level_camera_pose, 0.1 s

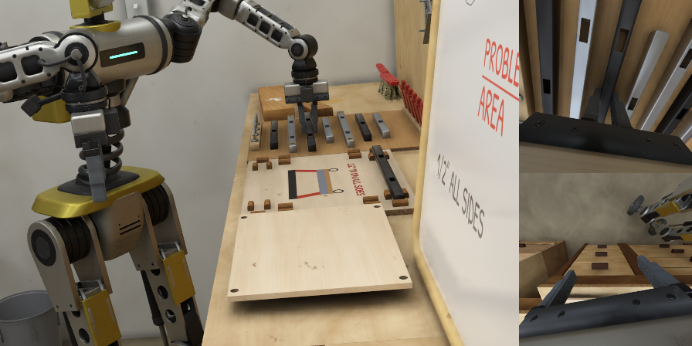R -287 335 1161, 0 100 0, -20 -1 98, 110. L 85 465 1943, 0 100 0, 100 0 -2, 19. Base. Camera 492, -3 28 96, 100 10 0
R428584540500600500480499598110 L521616736500600500600500498019 B500500500

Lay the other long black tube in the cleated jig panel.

L521612734500600500600500498000
